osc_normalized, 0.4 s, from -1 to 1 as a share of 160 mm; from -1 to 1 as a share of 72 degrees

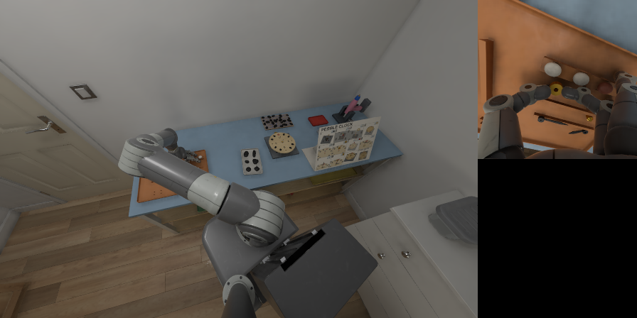R 675 122 19, 0 1 -100, -5 -100 0, 17, tips 0 -23 158, 30 107 170, 0 17 160, -30 108 170. Base. Head -34 57. Camera -1 118 939, 46 -31 -83, -56 -83 0

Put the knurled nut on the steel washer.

[-0.003, -0.002, 0.122, 0.000, 0.000, 0.000, 0.97, 0.000, 0.000, 0.000, 0.000, 0.000, 0.000, 0.000, 0.000, 0.000, 0.000, -0.010, 0.009, 0.000, 0.000, 0.000, 0.000, 0.000]
